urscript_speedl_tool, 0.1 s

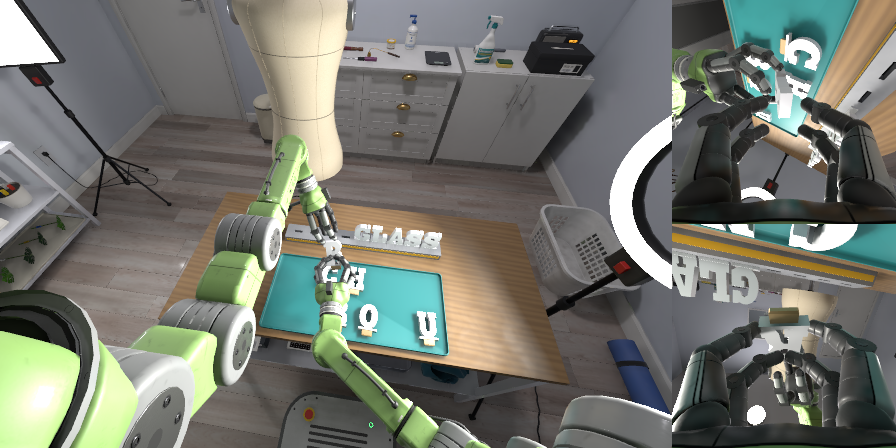R -5 707 402, 5 14 99, -99 17 2, 49, tips 18 -32 147, 18 33 147, -18 8 141, -18 -8 141. L -21 647 460, 37 82 -44, 6 45 89, 35, tips 18 26 146, 18 -25 146, -18 -26 146, -18 25 147. Base. Camera 837, 0 79 61, 100 0 0

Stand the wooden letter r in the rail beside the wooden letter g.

speedl(in_tool([0.000, 0.000, 0.000, 0.00, 0.00, 0.00]), a=5) # right
rq_move(186) # right
set_thumb([0.000, -0.010, 0.000]) # right
set_index([0.000, 0.014, 0.009]) # right
set_middle([0.000, 0.017, 0.004]) # right
set_ring([0.000, -0.017, 0.004]) # right
speedl(in_tool([0.006, 0.000, 0.040, 0.01, -0.04, 0.02]), a=5) # left
rq_move(200) # left
set_thumb([0.000, -0.025, 0.000]) # left
set_index([0.000, 0.020, 0.000]) # left
set_middle([0.000, 0.020, 0.000]) # left
set_ring([0.000, -0.025, 0.000]) # left
set_base([0.000, 0.000, 0.00])
